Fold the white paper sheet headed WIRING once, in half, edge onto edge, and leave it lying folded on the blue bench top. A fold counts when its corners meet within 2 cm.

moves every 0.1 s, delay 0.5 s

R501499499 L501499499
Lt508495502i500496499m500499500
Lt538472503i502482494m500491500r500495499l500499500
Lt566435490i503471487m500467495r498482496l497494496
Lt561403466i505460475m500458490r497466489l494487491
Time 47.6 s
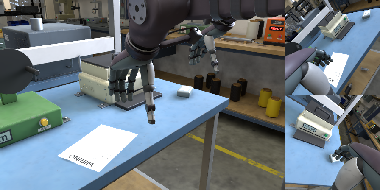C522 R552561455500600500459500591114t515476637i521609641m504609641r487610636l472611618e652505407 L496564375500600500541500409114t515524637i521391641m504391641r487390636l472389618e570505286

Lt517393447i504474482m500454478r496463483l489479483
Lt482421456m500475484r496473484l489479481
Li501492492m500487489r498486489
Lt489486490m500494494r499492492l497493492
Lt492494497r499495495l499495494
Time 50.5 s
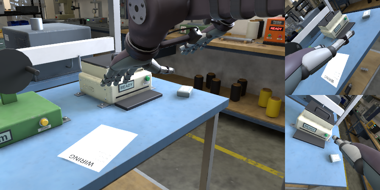C522 R552561455500600500459500591031t561618583i527659610m504671616r482661611l459636596e652505407 L496564374500600500541500409075t619425569i527341610m504329616r482339611l459367600e570505286

Lt504528488
L502499500t501529487
L502498499t499526489
Lt498519494
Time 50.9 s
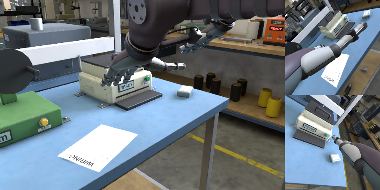C522 R552561455500600500459500591031t561618583i527659610m504671616r482661611l459636596e652505407 L496564374500600500541500409100t635450553i527341610m504329616r482339611l459367600e570505286

Lt498511497
Lt498507497
hold
hold
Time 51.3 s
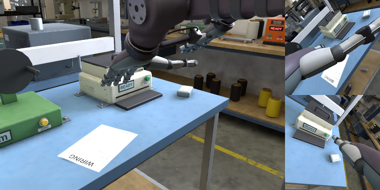C522 R552561455500600500459500591031t561618583i527659610m504671616r482661611l459636596e652505407 L496564374500600500541500409114t641485539i527341610m504329616r482339611l459367600e570505286

hold
Le507496508
Le513492515
L502499500e517490521
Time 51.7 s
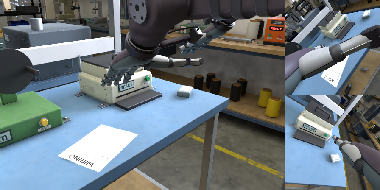C522 R552561455500600500459500591031t561618583i527659610m504671616r482661611l459636596e652505407 L496563374500600500541500409114t638505532i527341610m504329616r482339611l459367600e570505286

Le517490523
Le517490523
Le516491524
Le515491525
Le515492526
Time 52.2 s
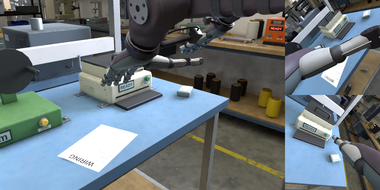C522 R552561455500600500459500591031t561618583i527659610m504671616r482661611l459636596e652505407 L496563374500600500541500409114t638506531i527341610m504329616r482339611l459367600e572504288

Le515493526
Le514494527
Le514495528
Le513495529
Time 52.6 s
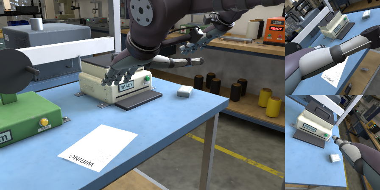C522 R552561455500600500459500591031t561618583i527659610m504671616r482661611l459636596e652505407 L496563374500600500541500409114t638506531i527341610m504329616r482339611l459367600e578501295

Le512496530
Le512496531
Le511497532
Le511498533
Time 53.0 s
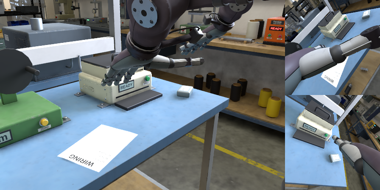C522 R552561455500600500459500591031t561618583i527659610m504671616r482661611l459636596e652505407 L496563374500600500541500409114t638506531i527341610m504329616r482339611l459367600e583498304

Le510499534
Le509501535
Le509502536
R503503483501498500500 L499503499501495502500e512503533
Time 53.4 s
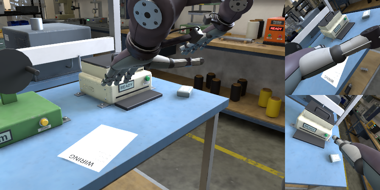C522 R552561455500600500459500591031t561618583i527659610m504671616r482661611l459636596e652505407 L496563374500600500541500409114t638506531i527341610m504329616r482339611l459367600e587497314

R506508461502495499500 L496508499503488505500
R508514442502492499500 L494513499504482507500
R510518433503490499500 L492517499504479508500
R509522432503490498500 L490520501504478508500e521510525
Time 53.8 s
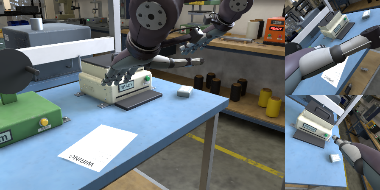C522 R552561455500600500459500591031t561618583i527659610m504671616r482661611l459636596e652505407 L496563374500600500541500409114t638506531i527341610m504329616r482339611l459367600e590496325

R508524432503490498500 L489523502504477508500e518510527
R507527433503490498500 L487526502504478508500e514510528
R507530434503490498500 L487529503504478508500e509508527
R505534437502490498500 L486532504503480508500e504507525
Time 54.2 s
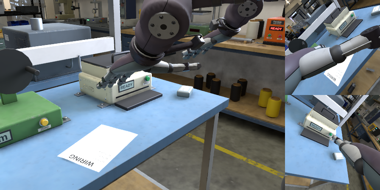C522 R553564442501600502453499588031t561618583i527659610m504671616r482661611l459636596e655502403 L495566375495600502553505415114t638506531i527341610m504329616r482339611l459367600e595498334

R504538441502491498500 L487534505503482508500e498505522
R501541448502492498500 L488535504502485507500
R499543455502493499500 L490535504502488505500
R497544463501494499500 L492535503502491504500
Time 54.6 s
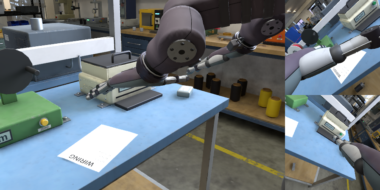C522 R556573420502600506443496582031t561618583i527659610m504671616r482661611l459636596e660500396 L490574376485599504572514432114t638506531i527341610m504329616r482339611l459367600e601501343

R496545471501495499500 L495534502502494503500
R494547479 L498535501
R491549488500498500500 L500538500
R490552497 L500542499500499500500
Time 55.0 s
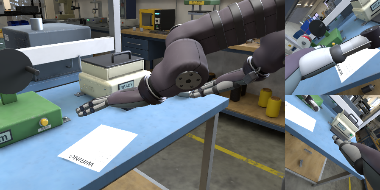C522 R557586402504600509435495576031t561618583i527659610m504671616r482661611l459636596e658499393 L485586377476597503583522449114t638506531i527341610m504329616r482339611l459366600e601503351

R488554503 L501546499
R490553506 L501537500
R492549505 L502522500
R496535504 L502508500
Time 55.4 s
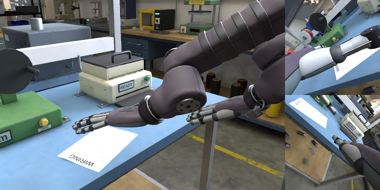C522 R555599393504599511431495573031t561618583i527659610m504671616r482661611l459636596e648500394 L483596378473596503586525455114t638506531i527341610m504329616r482339611l459366600e592499348

R499519502
hold
hold
hold
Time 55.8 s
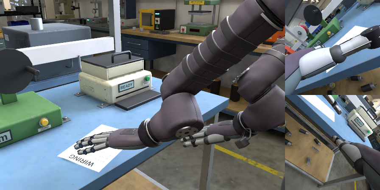C522 R551619393504599510431496572031t561618583i527659610m504671616r482661611l459636596e633505396 L483611378474596503586525456114t638506531i527341610m504329616r482339611l459366600e570495334

hold
hold
hold
R502498499
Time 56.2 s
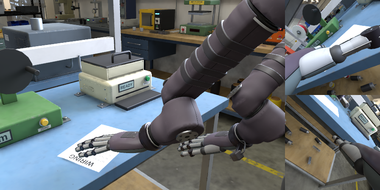C522 R550626394504599510431495572031t561618583i527659610m504671616r482661611l459636596e626508397 L483613378473596503586525455114t638506531i527341610m504329616r482339611l459366600e566495332

hold
L501499500
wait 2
L501505499
L501511499
L501516499
L501517500
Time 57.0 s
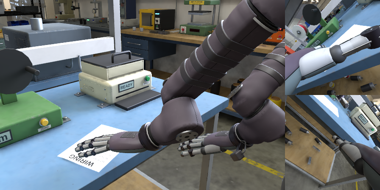C522 R550626394504599510431495572031t561618583i527659610m504671616r482661611l459636596e627508397 L483613378474596503586525455114t638506531i527341610m504329616r482339611l459366600e566495332

L502518500
L502517500
hold
L501505500
hold
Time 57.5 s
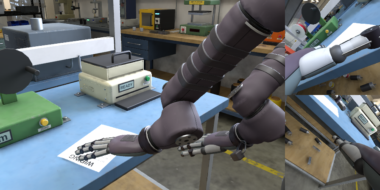C522 R550626394504599510431495572031t561618583i527659610m504671616r482661611l459636596e627508397 L483616378474596503586525456114t638506531i527341610m504329616r482339611l459366599e561496330

hold
hold
L501502499
L501505499
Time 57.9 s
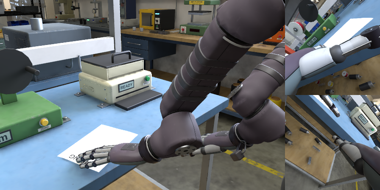C522 R550626394504599510431495572031t561618583i527659610m504671616r482661611l459636596e627508397 L483621378474596503586525456114t638506531i527341610m504329616r482339611l459366599e550498325

hold
hold
L502502500
hold
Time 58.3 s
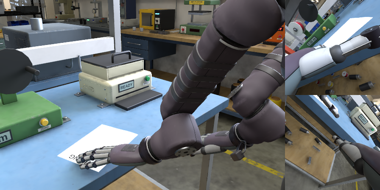C522 R550626394504599510431495572031t561618583i527659610m504671616r482661611l459636596e627508397 L483622378473596503586525456114t638506531i527341610m504329615r482339611l459366599e549498325

hold
L502501499
L501501498499504498500
L500501498499510499500
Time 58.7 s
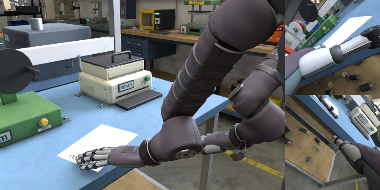C522 R550626394504599510431495572031t561618583i527659610m504671616r482661611l459636596e627508397 L483623378472596503586526456114t638506531i527339608m504327613r482339611l459366599e546499324

L499501497499516499500
L499501498499520499500
L498501498499519498500
L499501499499517498500
L499500500499515499500e497501491
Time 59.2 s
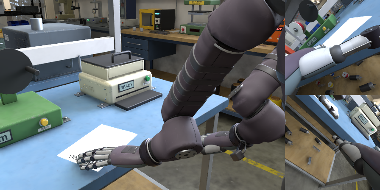C522 R550626394504599510431495572031t561618583i527659610m504671616r482661611l459636596e627508397 L482623378472596504585526455114t638506531i526339608m503327613r482339611l459366599e546499324

L499500500499514499500e494502488
L499501501499512499500e492503486
L499501501498510499500
L500501501498509499500e493504488
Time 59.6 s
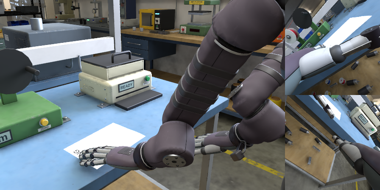C522 R550626394504599510431495572031t561618583i527659610m504671616r482661611l459636596e627508397 L481623378473596509575527440114t638506531i526339608m503327613r482339611l459366599e548499324

L500501501498509499500
L499501502499510499500e491504487
L499501502499510499500
L499501503499511499500e490505489
